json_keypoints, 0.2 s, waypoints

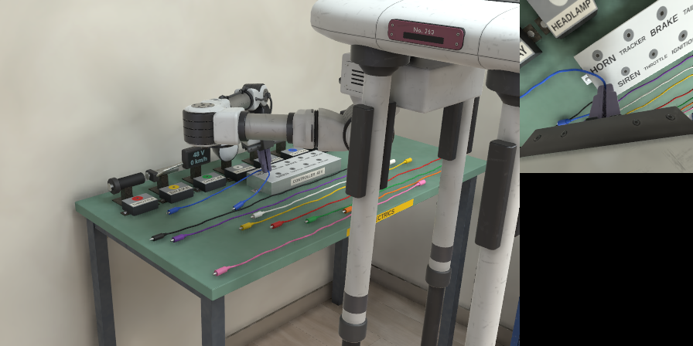R 693 -132 74, -5 -17 -98, -28 -94 18, 3. Base. Camera -555 1044 732, 68 -63 -37, -67 -74 1
{"arm": {"points": [699.9, -112.1, 192.0, 696.6, -121.6, 71.9, 690.1, -143.0, 76.0]}, "base": [0.0, 0.0, 0.000]}

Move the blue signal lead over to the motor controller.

{"arm": {"points": [700.0, -111.4, 191.9, 700.0, -110.3, 69.7, 686.7, -154.3, 78.2]}, "base": [0.0, -0.1, 0.000]}
